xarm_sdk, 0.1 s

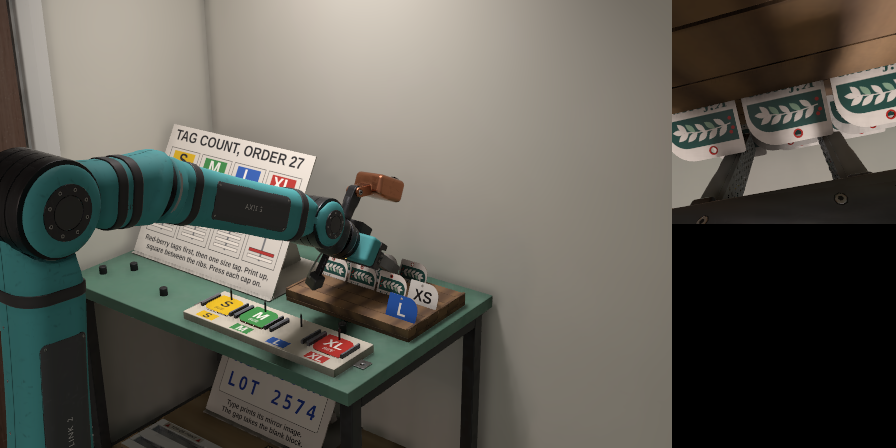R 773 139 55, 77 14 -63, -18 98 0, 60. Camera -355 -1072 786, 60 71 -37, 76 -65 -2
arm.set_servo_cartesian([773.1, 139.5, 54.5, -179.8, 51.2, -169.6])
arm.set_gripper_position(466)

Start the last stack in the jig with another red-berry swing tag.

arm.set_servo_cartesian([776.6, 140.0, 65.0, -179.8, 51.2, -169.7])
arm.set_gripper_position(446)
